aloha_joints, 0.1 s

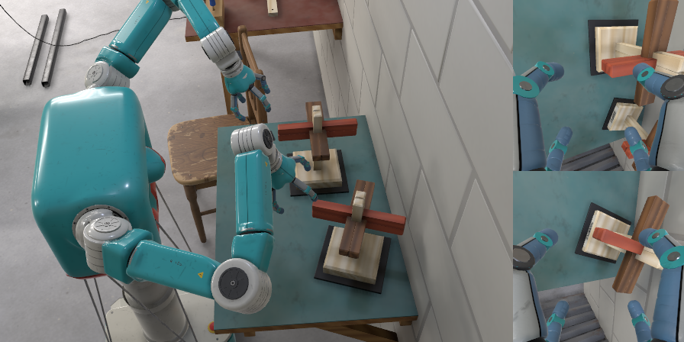R joints 81 57 -44 116 82 -100 124, 467 -182 309, 40 10 -91, 59 -78 18, 105, tips 0 -59 123, 59 0 124, 0 59 123, -59 0 123. L joints 117 62 -87 118 -81 75 115, 436 147 306, 35 -6 -93, 78 58 26, 92, tips 0 53 123, 53 0 124, 0 -53 123, -53 0 123. Torso joints 410. Base. Camera 303 -964 1252, 7 67 -74, 98 -19 -8
[2.036, 1.083, -1.526, 2.062, -1.409, 1.306, 2.005, 0.73, 0.000, 0.053, 0.123, 0.053, 0.000, 0.124, 0.000, -0.053, 0.123, -0.053, 0.000, 0.123, 1.421, 0.991, -0.776, 2.024, 1.428, -1.747, 2.160, 0.83, 0.000, -0.059, 0.123, 0.059, 0.000, 0.124, 0.000, 0.059, 0.123, -0.059, 0.000, 0.123, 0.410, 0.000, 0.000, 0.000]

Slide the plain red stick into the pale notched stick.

done
